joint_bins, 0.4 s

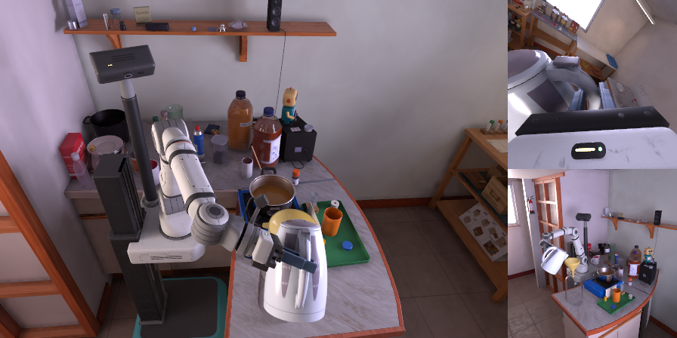R joints 70 15 79 73 53 56, 439 -546 1453, 91 -29 -28, -5 -76 64, 25. Torso joints 553. Base. Camera 275 -935 2037, 8 77 -63, 100 -7 4

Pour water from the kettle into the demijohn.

126 123 137 136 120 99 0 128 128 128 128
